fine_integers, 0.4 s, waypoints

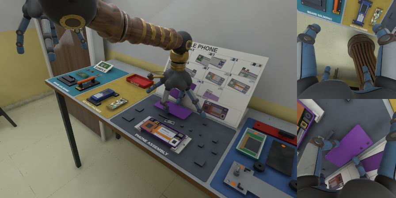R 655 -194 24, 0 0 -100, 92 -39 0, 68, tips 0 -44 179, 146 0 157, 0 44 179, -146 0 157. L 523 267 269, 0 0 -100, 61 -79 0, 195, tips 0 110 179, 110 0 179, 0 -110 179, -110 0 179. Camera -20 -267 469, 82 23 -53, 29 -96 3
65549,-19441,2408,-26212,-17307,-13,6802,0,-4411,17881,14598,3,15748,-3,4351,17897,-14608,2,15730,52300,26729,26913,29693,10181,-47,19540,0,10975,17883,10978,0,17881,-2,-10982,17880,-10983,2,17879

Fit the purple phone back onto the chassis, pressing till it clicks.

65558,-19464,2428,-26224,-17308,-48,5807,0,-3883,17883,14605,4,15740,-1,3831,17898,-14615,3,15722,52300,26719,26905,29695,10181,-50,19540,0,10975,17883,10978,0,17881,-2,-10982,17880,-10983,2,17879
